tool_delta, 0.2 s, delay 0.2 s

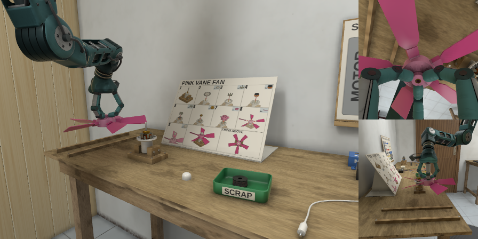R -276 122 825, 0 100 1, 70 1 -71, 18, tips 0 -18 135, 15 9 135, -14 8 135. Base. Camera 1035, 0 16 99, 100 3 0

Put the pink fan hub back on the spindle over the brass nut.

R536592467500500500485t500507495i490493492m510494492 B500500500
